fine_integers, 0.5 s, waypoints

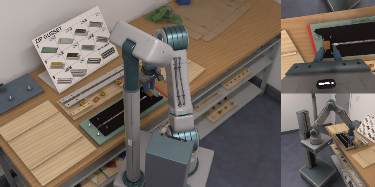R 422 254 63, 1 0 -100, -86 51 -1, 31. Base. Camera -816 -141 1379, 65 23 -72, 34 -94 0
42220,25449,6263,-15546,27164,-39,3095,0,0,0

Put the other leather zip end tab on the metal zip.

37615,35493,6926,-8010,30281,39,3212,1,6,0
